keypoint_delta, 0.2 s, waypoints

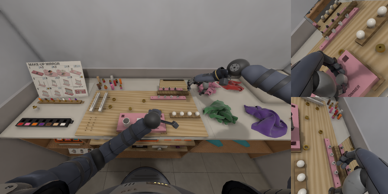R 306 420 429, 0 100 0, -77 0 64, 54, tips 15 13 124, 23 82 126, 6 81 125, -10 41 66, -21 39 59. L 70 570 301, 0 100 0, -26 0 -97, 19, tips 15 -30 124, 24 -63 125, 6 -64 125, -10 -43 56, -22 -42 51. Base. Head 0 48. Camera 1455, 0 74 67, 100 0 0

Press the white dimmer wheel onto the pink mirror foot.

R501500500496500502503500497t500500500m500500500r500500500l500501499 L500501500504501514496501485t500491498i500504499m500505498r500500500l501500500 B500500500
